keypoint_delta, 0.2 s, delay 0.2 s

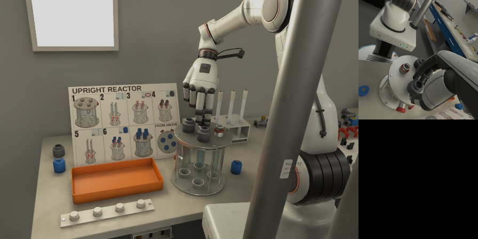R 117 415 929, 0 100 0, -22 1 -98, 36, tips 20 38 176, 34 95 177, 8 94 177, -15 61 80, -31 60 72. Base. Camera 642, 3 42 91, 100 -7 0

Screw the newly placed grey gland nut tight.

R500495500500499507501499492t500497500i500503500m500504500r500500500l501500500
